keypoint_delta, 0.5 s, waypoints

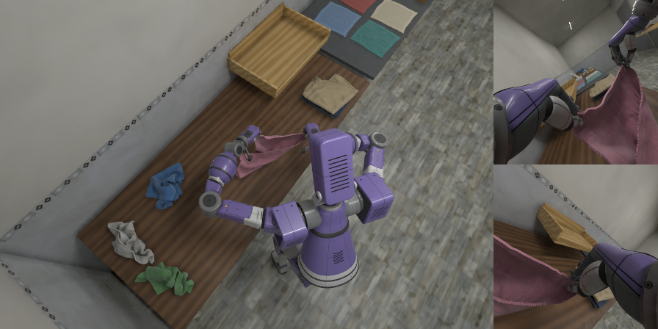R 340 1359 793, -4 93 36, -11 -37 92, 0, tips 17 38 125, 22 51 126, 9 51 127, -13 47 122. L 85 1349 773, 30 86 41, -50 51 -70, 0, tips 16 -40 125, 22 -53 126, 2 -49 127, -12 -47 122. Base. Camera 1583, 2 91 41, 100 -2 0

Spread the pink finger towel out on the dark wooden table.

R508435512482491521476487518t502534483i497480491m496487493r500500500 L505427512484503500480504503t503467483i497520491m504511493r500499500 B500500500
